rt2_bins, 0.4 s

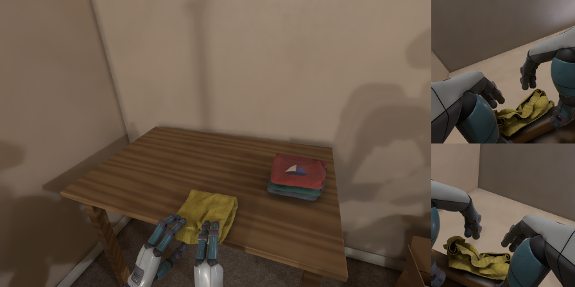R 626 339 19, 100 6 -4, 4 0 100, 84, tips 21 6 153, 30 110 155, 6 110 154. L 644 434 6, 88 -47 -4, -3 3 -100, 83, tips 21 -6 153, 29 -110 155, 6 -110 155. Base. Camera 220 237 551, 87 15 -48, 15 -99 -5

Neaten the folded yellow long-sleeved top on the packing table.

0 134 126 128 128 128 128 76 128 128 128 128 128 128 128 128 128 135 126 128 128 128 128 76 128 128 128 128 128 128 128 128 128 128 128 128
